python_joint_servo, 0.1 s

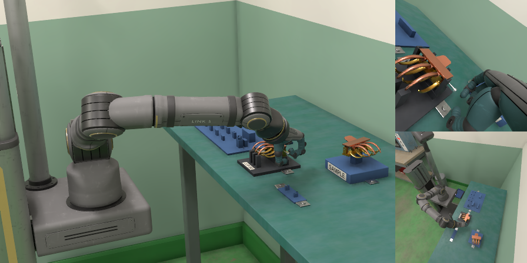R joints 98 60 84 90 -24 50 -39, 477 -246 831, 12 21 -97, 95 25 17, 10, tips 14 23 91, 14 56 91, 5 36 62. Torso joints 357. Base. Camera -163 -1524 1399, 30 90 -32, 94 -33 -5
arm.servo_j([1.718, 1.055, 1.462, 1.563, -0.422, 0.868, -0.686])
arm.gripper.move(0.010)
arm.move_thumb(0.014, 0.023, 0.091)
arm.move_index(0.014, 0.056, 0.091)
arm.move_middle(0.005, 0.036, 0.062)
torso.move(0.357)
base.move(0.000, 0.000, 0.000)

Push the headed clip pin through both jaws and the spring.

arm.servo_j([1.759, 1.045, 1.480, 1.617, -0.416, 0.853, -0.685])
arm.move_thumb(0.014, 0.024, 0.090)
arm.move_index(0.015, 0.056, 0.091)
